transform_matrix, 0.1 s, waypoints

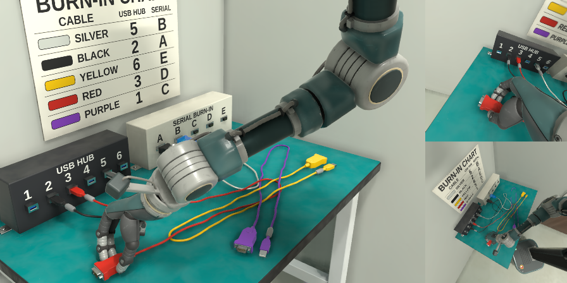R 395 -259 17, 25 20 -95, 63 -78 0, 24, tips 15 26 124, 23 67 125, 7 65 125, -10 40 61, -21 40 55. Base. Camera 260 335 486, -5 -92 -40, -100 5 0
matrix: 0.738 0.625 0.254 0.395 0.593 -0.780 0.199 -0.259 0.323 0.004 -0.947 0.017; gripper: 0.024; thumb: 0.015 0.026 0.124; index: 0.023 0.067 0.125; middle: 0.007 0.065 0.125; ring: -0.010 0.040 0.061; little: -0.021 0.040 0.055
base: 0.000 0.000 0.000

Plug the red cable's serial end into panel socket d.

matrix: 0.739 0.625 0.251 0.395 0.592 -0.780 0.202 -0.259 0.322 -0.001 -0.947 0.017; gripper: 0.010; thumb: 0.015 0.030 0.123; index: 0.023 0.065 0.125; middle: 0.006 0.063 0.124; ring: -0.010 0.040 0.063; little: -0.021 0.039 0.056
